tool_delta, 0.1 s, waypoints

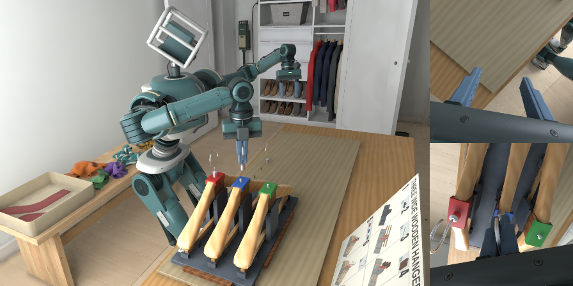R 58 441 895, 0 100 0, 100 0 3, 3. L 332 445 1556, 1 97 -25, -100 0 -4, 58. Base. Camera 678, -2 40 92, 100 6 0

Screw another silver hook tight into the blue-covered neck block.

R469491494499499494497 L500500500500501500500 B500500500
